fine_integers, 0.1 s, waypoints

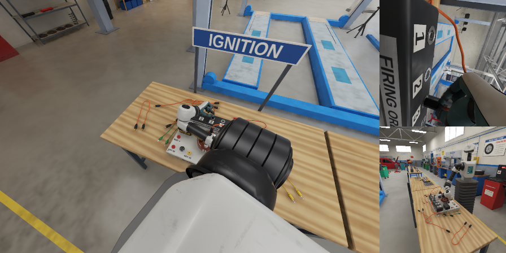R 236 -559 122, -74 -43 -51, 50 -87 0, 0, tips 13 38 123, 16 58 126, 6 45 63, -10 42 56, -22 41 51. Base. Head -52 55. Camera 33 -59 736, 35 -45 -82, -79 -61 0
23550,-55942,12242,24425,6507,-13879,0,1345,3849,12291,1560,5846,12580,636,4481,6303,-996,4236,5606,-2170,4148,5068,0,0,0,-9127,9612

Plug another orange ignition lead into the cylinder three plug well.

23085,-55694,11120,24649,6725,-13996,0,1887,6637,10931,2210,2527,10877,631,4479,6289,-999,4200,5624,-2088,4064,5120,53,4,2,-9077,9609
